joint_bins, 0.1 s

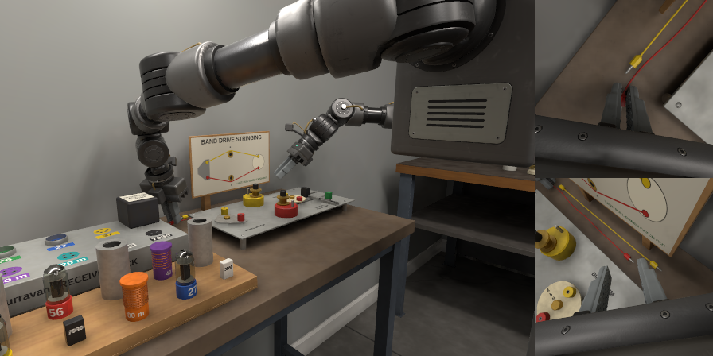R joints 62 32 -65 87 -51 -15 -110, 650 -105 94, 41 58 -71, 82 -58 0, 36. L joints 77 23 -92 43 -63 10 -131, 692 257 15, 15 -29 -95, -88 -47 0, 9. Torso joints 775. Base. Camera -110 659 309, 71 -67 -21, -68 -73 0

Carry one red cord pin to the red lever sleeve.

128 128 128 128 128 128 128 83 131 134 132 141 125 124 134 0 128 128 128 128
